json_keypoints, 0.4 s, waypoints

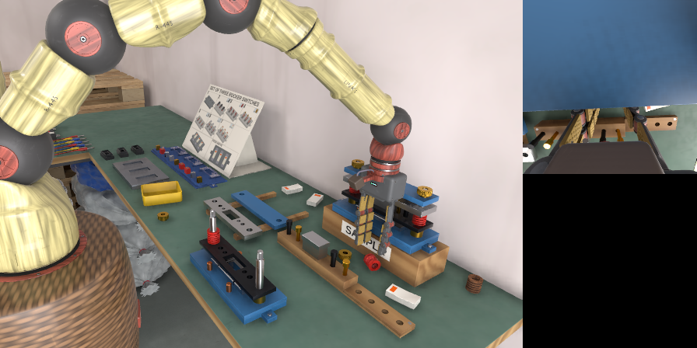R 740 -13 75, -1 -1 -100, 29 -96 0, 46. Base. Camera 248 -696 570, 28 88 -38, 96 -29 2
{"arm": {"points": [741.6, -12.1, 195.1, 730.9, 18.8, 75.1, 749.6, -44.2, 75.2]}, "base": [0.0, 0.0, 0.000]}

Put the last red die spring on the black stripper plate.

{"arm": {"points": [741.5, -15.5, 142.6, 732.9, 16.0, 22.6, 751.6, -47.0, 22.7]}, "base": [0.1, 0.0, 0.000]}
